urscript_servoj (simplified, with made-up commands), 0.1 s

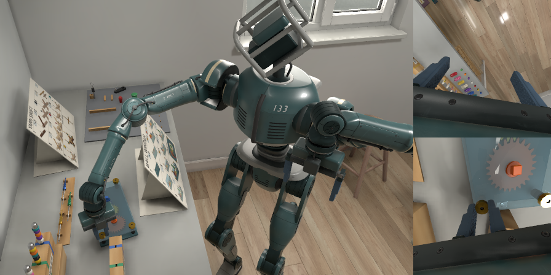R joints 85 31 -123 49 -68 60 129, 584 -332 839, 0 0 -100, -91 42 0, 21. L joints 139 57 -105 109 -56 107 -124, 359 260 1248, 0 0 -100, -4 100 0, 110. Torso joints 448. Base. Camera 1054 414 1932, -65 -43 -63, -57 82 2
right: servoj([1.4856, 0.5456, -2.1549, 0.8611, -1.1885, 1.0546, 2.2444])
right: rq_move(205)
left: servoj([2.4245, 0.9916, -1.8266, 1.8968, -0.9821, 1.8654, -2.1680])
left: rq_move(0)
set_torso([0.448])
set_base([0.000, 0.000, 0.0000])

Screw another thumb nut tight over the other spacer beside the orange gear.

right: servoj([1.4951, 0.5433, -2.1799, 0.8653, -1.1680, 1.0458, 2.6302])
right: rq_move(182)
set_base([0.000, 0.000, -0.0001])
